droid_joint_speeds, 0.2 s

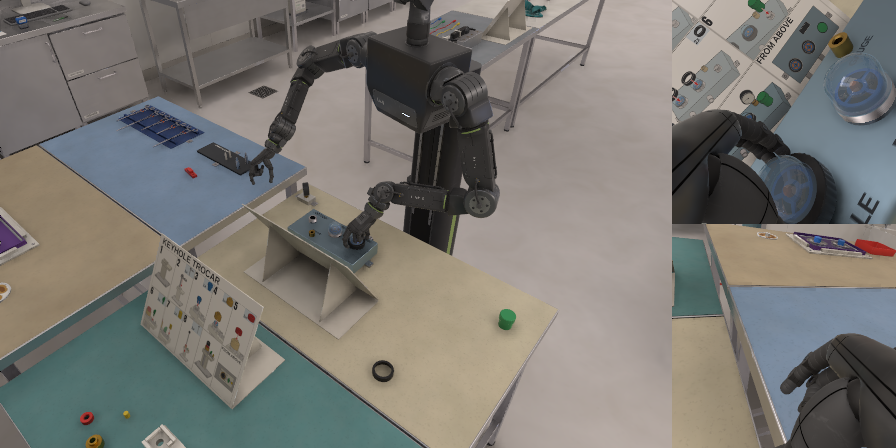R joints -2 70 -38 109 8 -31 106, 439 -332 160, 22 41 -88, 88 -47 0, 32, tips 13 8 104, 13 70 105, 5 37 62, -8 34 55, -18 33 50. L joints -6 26 -56 111 -22 -63 58, 305 50 71, 0 0 -100, -99 15 0, 65, tips 13 0 105, 20 -78 105, 6 -78 106, -8 -34 55, -18 -32 50. Torso joints 923. Base. Camera 1054 987 1154, -44 -62 -64, -81 59 -2

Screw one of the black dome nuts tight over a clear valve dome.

[0.00, 0.00, 0.00, 0.00, 0.00, 0.01, 0.00, 0.60, 0.000, 0.000, 0.000, 0.000, 0.000, 0.000, 0.000, 0.000, 0.000, 0.000, 0.000, 0.000, 0.000, 0.000, 0.000, 0.00, -0.01, 0.00, 0.00, 0.00, -0.01, 0.00, 0.22, 0.000, -0.014, 0.000, -0.002, 0.009, 0.000, 0.000, 0.010, 0.000, 0.000, 0.000, 0.000, 0.000, 0.000, 0.000, 0.000, 0.000, 0.000, 0.00]
